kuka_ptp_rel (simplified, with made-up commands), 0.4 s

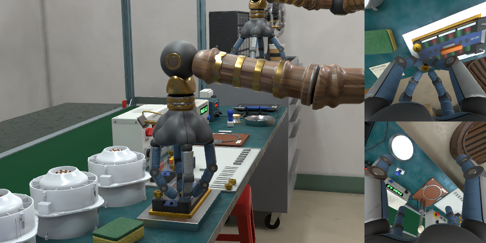R joints 64 89 -84 112 91 -96 -42, 622 -348 275, 0 0 -100, 0 100 0, 195, tips 0 -110 179, 109 0 179, 0 109 179, -109 0 179. L joints 79 61 -77 88 60 -100 120, 607 643 78, 0 0 -100, 46 -89 0, 30, tips 0 25 179, 24 0 179, 0 -25 179, -24 0 178. Torso joints 290. Base. Camera 272 1627 426, 32 -93 -18, -95 -32 -3

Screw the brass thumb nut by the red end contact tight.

L: PTP_REL {A1 -1.47, A2 -4.72, A3 6.27, A4 0.00, A5 -5.55, A6 -4.22, A7 39.25}
L: GRIP(30.2)
